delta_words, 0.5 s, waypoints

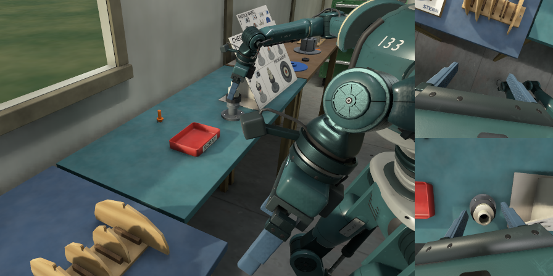R 93 436 1081, -26 95 18, 28 -10 95, 74. L 70 317 295, -41 91 4, 37 13 92, 110. Base. Camera 538, 0 51 86, 100 1 0

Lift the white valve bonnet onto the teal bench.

R right 1 up 4 near 1 cw 19 tipleft 12 close 38 L right 0 B500500500
